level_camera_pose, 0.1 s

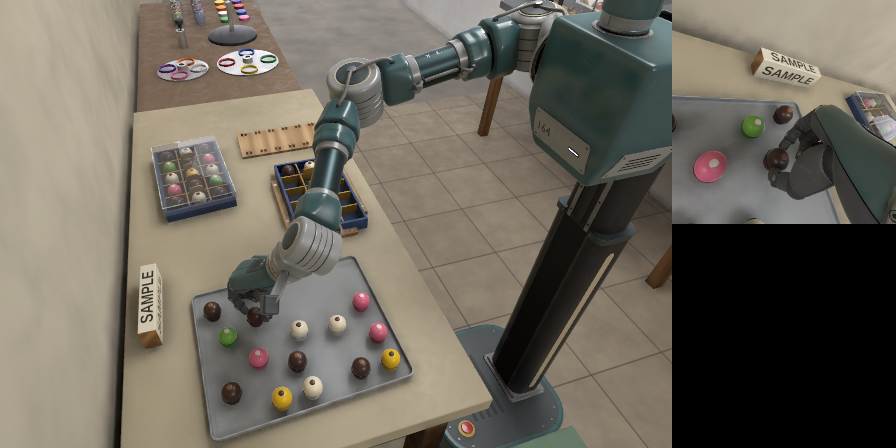R -141 664 481, -2 100 0, -93 -2 35, 13, tips 15 27 124, 16 68 125, 7 43 68, -10 40 61, -21 40 55. Base. Camera 1559, 0 68 73, 100 0 0
R465666370498600500407498535013t500500500i500500500m500500500r500500500l500500500 B500500500

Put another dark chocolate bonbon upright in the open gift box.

R465656373497600500407498535000t501506499i501494499m500500498r500500498l500500498
